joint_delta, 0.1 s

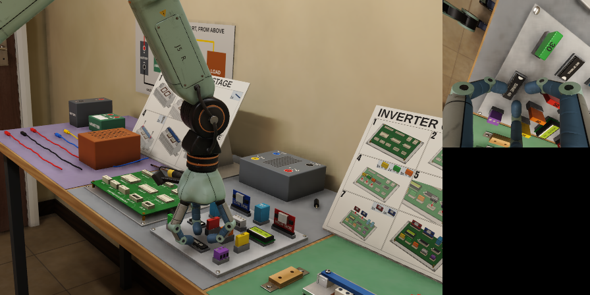R joints 15 34 111 4 27 -19, 424 -119 19, -1 0 -100, 100 0 -1, 31, tips 0 -24 132, 20 12 132, -20 12 132. Torso joints 268. Base. Camera -107 -766 451, 64 72 -28, 75 -65 5

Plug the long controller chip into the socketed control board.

R500506499501494499492t500505500i496498500m504498500 B500500500
